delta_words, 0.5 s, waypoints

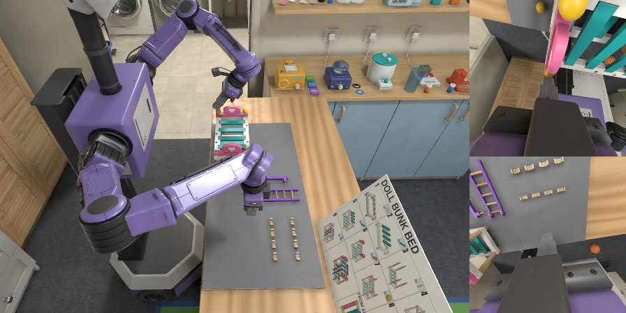R 40 735 481, 0 100 0, 1 0 -100, 0. L -78 711 952, -57 82 -1, 1 -1 -100, 0. Base. Camera 926, -1 72 69, 100 1 0

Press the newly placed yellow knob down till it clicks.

R right 2 away 1 tipaway 0 L left 1 up 6 away 1 tipaway 0 B500500500
